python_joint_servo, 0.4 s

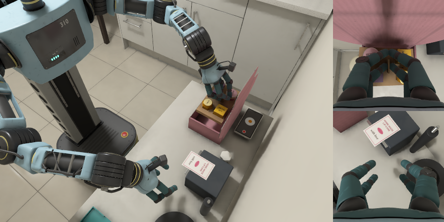R joints 64 25 -42 61 70 -76 55, 674 -151 101, 34 46 -82, 82 -57 1, 52, tips 19 -34 131, 19 34 131, -19 34 131, -19 -34 131. L joints 78 36 -69 78 -125 74 -50, 684 204 147, 57 0 -82, -1 -100 0, 0, tips 19 7 130, 19 -6 130, -19 -9 131, -19 8 131. Torso joints 587. Base. Camera 824 -335 755, -36 49 -80, 82 57 -2
right.servo_j([1.109, 0.433, -0.738, 1.058, 1.214, -1.331, 0.959])
right.gripper.move(0.052)
right.move_thumb(0.019, -0.034, 0.131)
right.move_index(0.019, 0.034, 0.131)
right.move_middle(-0.019, 0.034, 0.131)
right.move_ring(-0.019, -0.034, 0.131)
left.servo_j([1.366, 0.623, -1.212, 1.367, -2.178, 1.289, -0.866])
left.gripper.move(0.000)
left.move_thumb(0.019, 0.007, 0.130)
left.move_index(0.019, -0.006, 0.130)
left.move_middle(-0.019, -0.009, 0.131)
left.move_ring(-0.019, 0.008, 0.131)
torso.move(0.587)
base.move(0.000, 0.000, 0.000)

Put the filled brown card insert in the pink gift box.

right.move_ring(-0.019, -0.033, 0.131)
left.servo_j([1.347, 0.608, -1.219, 1.335, -2.183, 1.259, -0.872])
left.move_thumb(0.019, 0.005, 0.130)
left.move_index(0.019, -0.004, 0.129)
left.move_middle(-0.019, -0.004, 0.129)
left.move_ring(-0.019, 0.004, 0.129)
